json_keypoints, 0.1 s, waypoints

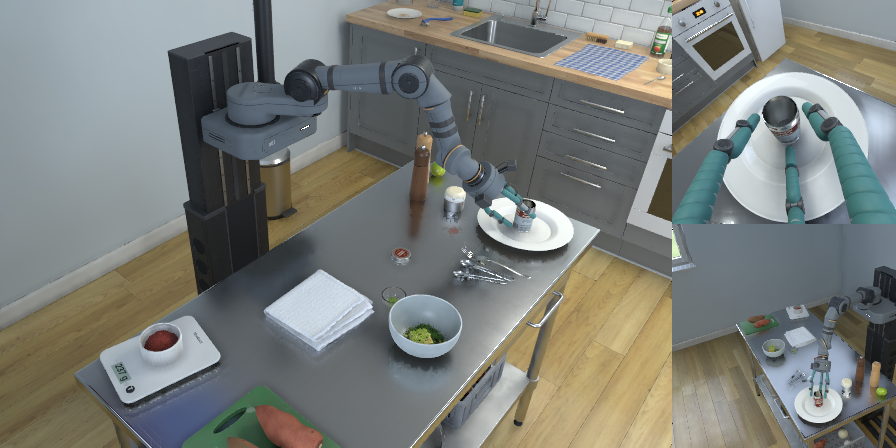R 715 402 61, 49 58 -66, 87 -30 38, 75. Base. Camera 1238 -1025 1009, -53 63 -57, 76 65 1
{"arm": {"points": [656.9, 333.2, 140.4, 673.5, 416.7, 43.3, 756.9, 387.9, 79.6]}, "base": [0.0, 0.0, 0.000]}

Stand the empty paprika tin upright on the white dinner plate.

{"arm": {"points": [641.8, 320.1, 160.4, 658.4, 403.6, 63.3, 741.7, 374.8, 99.6]}}
